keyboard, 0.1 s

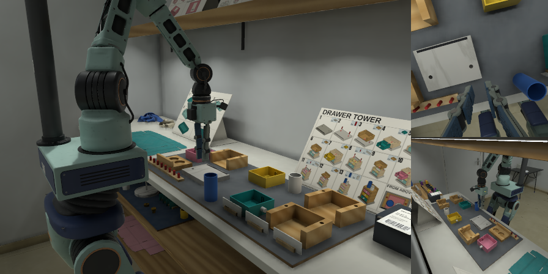R -15 339 1109, 0 100 0, 55 0 -84, 24. Base. Camera 466, 0 24 97, 100 1 0

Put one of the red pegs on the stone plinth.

> a17 f7 w14
